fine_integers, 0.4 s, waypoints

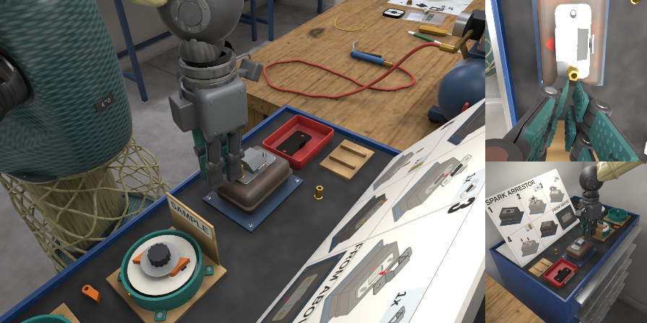R 676 -209 89, 0 -1 -100, 85 -52 1, 10. Camera 894 -516 438, -38 64 -67, 88 47 -5
67633,-20891,8926,27307,15366,-69,996

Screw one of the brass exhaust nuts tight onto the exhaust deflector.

69548,-20457,8903,20039,24225,146,1301
